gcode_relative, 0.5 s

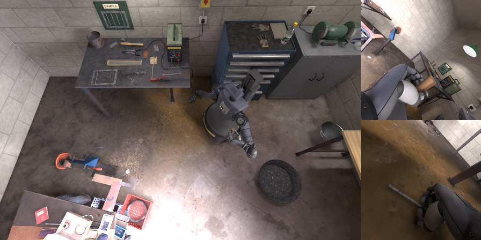R 171 -537 -5, 0 0 -100, 100 -5 0, 8, tips 18 30 106, 18 63 107, 6 43 74, -10 40 66, -22 39 60. L 331 313 923, -28 -96 0, -96 28 0, 21, tips 17 -28 124, 21 -65 125, 5 -65 125, -13 -64 121, -27 -61 109. Base. Camera 942 558 2280, -19 -37 -91, -88 48 -1

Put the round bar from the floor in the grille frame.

T1 G91 G1 X0.0 Y0.3 Z-0.4 A0.0 B0.0 C0.0 S1.2
T1 M100 (thumb) 0.4 5.5 -0.9
T1 M100 (index) 0.5 -6.0 -0.1
T2 G91 G1 X0.0 Y0.0 Z0.0 A0.0 B0.0 C0.0 S7.0
